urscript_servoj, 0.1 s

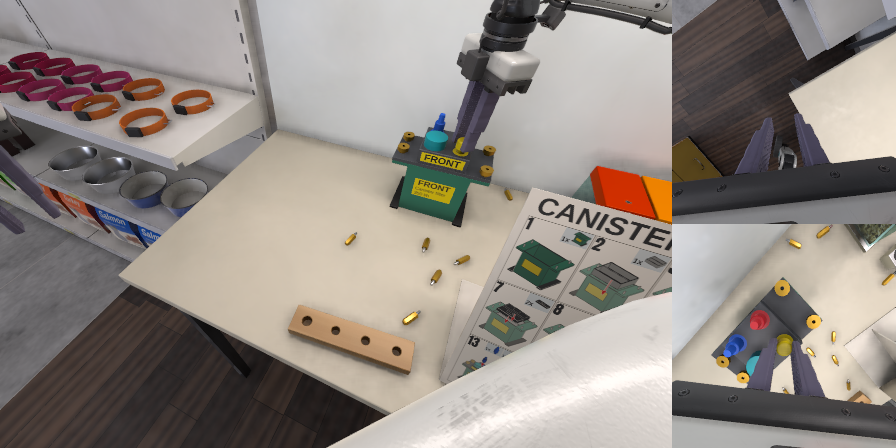R joints 121 60 -121 77 -75 90 112, 500 -453 197, 0 0 -100, -99 16 0, 23. L joints 93 33 -77 62 85 -104 -131, 587 273 198, 0 0 -100, 36 -93 0, 34. Torso joints 395. Base. Head -23 49. Camera 142 -31 511, 61 -26 -75, -39 -92 0
servoj([2.1171, 1.0417, -2.1133, 1.3374, -1.3012, 1.5715, 1.9571]) # right
rq_move(210) # right
servoj([1.6212, 0.5761, -1.3478, 1.0736, 1.4881, -1.8109, -2.2818]) # left
rq_move(187) # left
set_torso([0.395])
set_base([0.000, 0.000, 0.0000])
set_head([-0.3986, 0.8489])

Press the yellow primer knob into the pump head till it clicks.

servoj([2.0958, 1.0487, -2.1158, 1.3481, -1.3091, 1.5460, 1.9612]) # right
rq_move(255) # right
servoj([1.6212, 0.5754, -1.3480, 1.0725, 1.4879, -1.8109, -2.2823]) # left
set_base([0.000, 0.000, -0.0001])
